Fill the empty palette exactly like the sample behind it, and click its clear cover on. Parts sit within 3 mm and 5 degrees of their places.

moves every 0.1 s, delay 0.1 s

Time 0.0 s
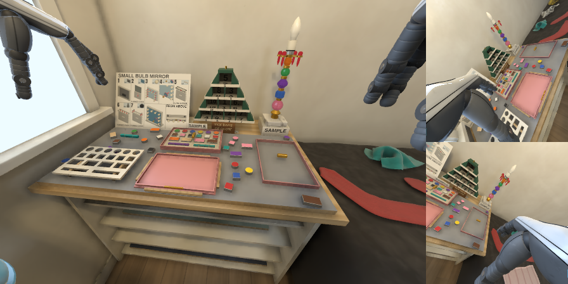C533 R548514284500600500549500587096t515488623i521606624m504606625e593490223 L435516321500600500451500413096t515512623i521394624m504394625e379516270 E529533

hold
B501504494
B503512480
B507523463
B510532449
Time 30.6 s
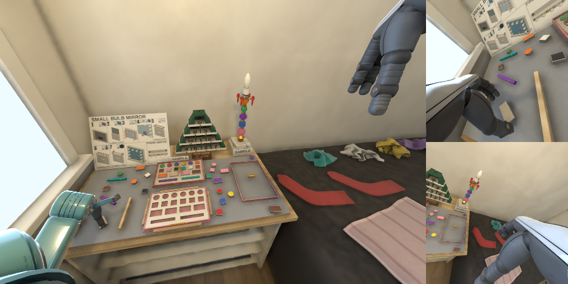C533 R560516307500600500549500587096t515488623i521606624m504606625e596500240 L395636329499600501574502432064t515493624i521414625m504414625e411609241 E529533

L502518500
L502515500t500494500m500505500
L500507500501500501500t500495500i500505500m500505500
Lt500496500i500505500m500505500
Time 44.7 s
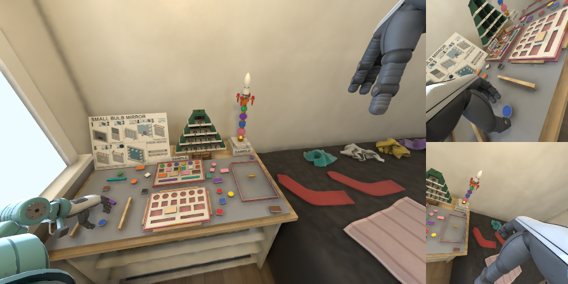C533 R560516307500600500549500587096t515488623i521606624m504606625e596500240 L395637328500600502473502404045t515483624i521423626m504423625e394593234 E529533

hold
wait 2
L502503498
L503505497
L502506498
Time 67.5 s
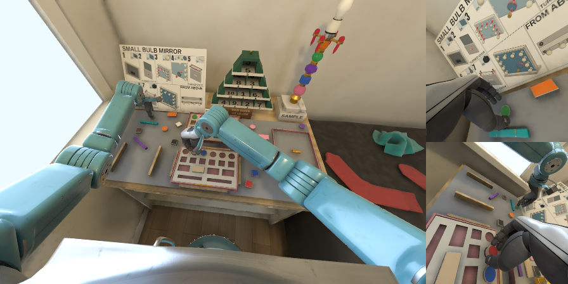C554 R482628332505600492420509560020t515526624i521562625m504561625e557587281 L425629387499600502532502405038t515480624i521427626m504427625e424584290 E504554

R500504501e503495504 L500510501
R498503501e501495504 L500507501
R498501503501500501500e502495505 L500504500
R500501502505500504500e512501500
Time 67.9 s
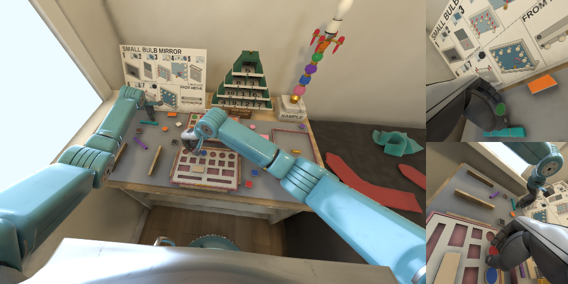C554 R481631333505600492420509560020t515526624i521562625m504561625e558585283 L425634387499600502532502405038t515480624i521427626m504427625e425584290 E504554

R502502498509500507500 L500500500
R502502497507500506500
Rt500511497
Rt500510498i500495499
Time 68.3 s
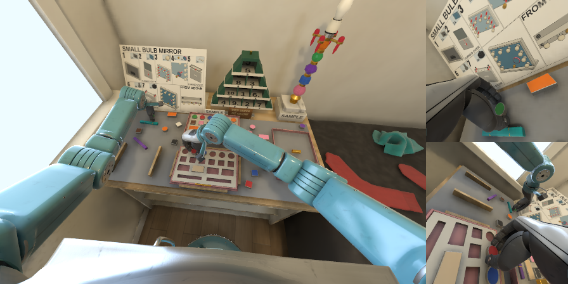C554 R481631333498600501420498560020t515526624i521562625m504561625e563588281 L425634387499600502532502405038t515480624i521427626m504427625e425584290 E504554

hold
R500500500t500507499i500496499 Lt500498500i500504500m500502500
Rt500502500i500498500m500499500 Lt500495500i500506500m500504500
Rt500499500i500500499m500501500
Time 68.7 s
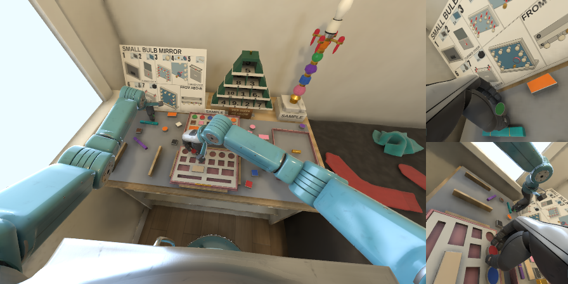C554 R481631333498600501420498560020t515526624i521562625m504562625e563588281 L425634387499600502532502405035t515479624i521429626m504428625e425584290 E504554

Rt500499500i500501500 Lt500496500i500506499m500504500
R500500500t500498500i500502500m500502500 Lt500497500i500506499m500504500
Rt500498500i500503500m500503500 Lt500497500i500505500m500504500
R500498500t500494500i499507500m500507500 L499499500t500497500m500504500
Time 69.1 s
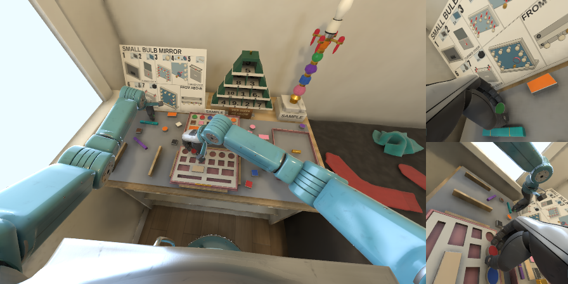C554 R481631333498600501420498560023t515525625i521564625m504563625e563588281 L425634387499600502532502405026t515474624i521435625m504432625e425584290 E504554

R500493500i500507500m500508500 L499492500t500501500i500498500m500504500
R501489500t500497500 L500485499m500504500
R503489498500502500500t500501500 L503482497m500502500
R507490495500505500500i500501500 L508482492500502499500t500493499i500505500m500499500
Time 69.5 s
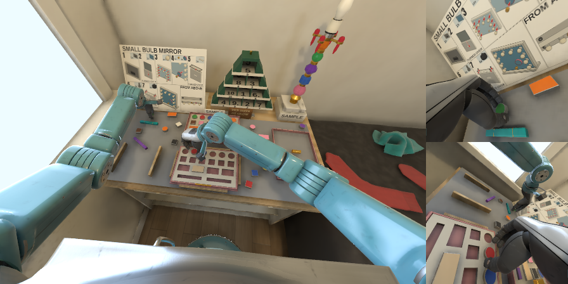C554 R482628333498600501420498560036t515520625i521571626m504571625e564587282 L424630387499600502532502405024t515475624i521435625m504436625e424584290 E504554

R518492488500513500500 L517486482499505499500t501488498i500508499m500500499
R531493480500521500500 L528490470498507499500t500492498i500506499
R543494472500530500500 L539494457498510498500m500503499
R551495467499535500500e530520470 L547497449498512497500t501493498i500506498
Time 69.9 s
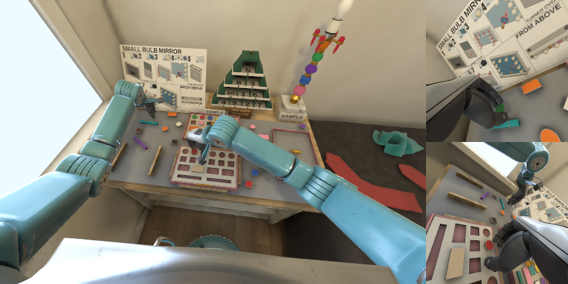C554 R489625328498600502432497573035t515521625i521572626m504572625e570591277 L432624379500600501526501403021t515472624i521437626m504435625e423589285 E504554

R555499465499538500500e527519466 L550501445497513497500t501491498e497523469
R556502465500539499500e522518463 L551503445497513497500t501490498i499507498m500503499
R555506464500539499500e518517462 L551506445497514497500t501488498i499507498m500504499
R554508465499538499500 L550508446497513497500t501488497i499508497
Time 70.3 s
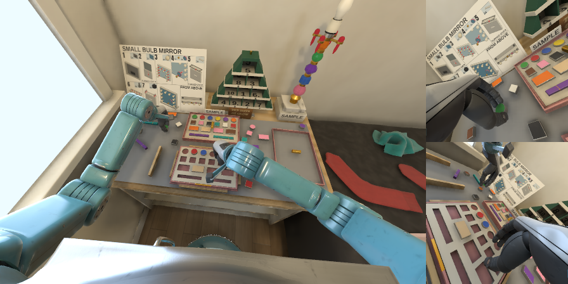C554 R514624312499600503486497599035t515521625i521572626m504572625e584601259 L455624354504600498506498400020t515472624i521438625m504436625e422601269 E504554

R547509470499533499500 L544509453497511497500t501487497i500509497m500505498
R538509476499527499500 L535508462497509498500
R525507484500518499500 L523506476498506498500
R513504492500509499500 L512504488499503499500
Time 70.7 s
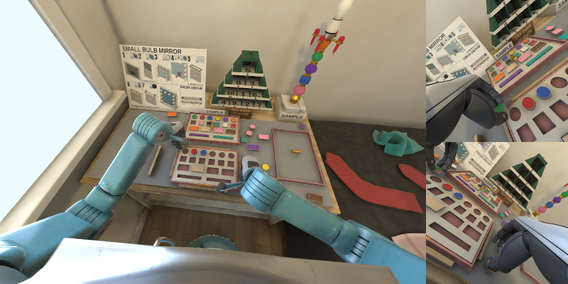C554 R531627301499600502527498596035t515521625i521572626m504572625e588604248 L470627337507600494491495401019t515472624i521438625m504436625e424605262 E504554

R505502497 L504502495
R501501499499501499500
L500500500
hold
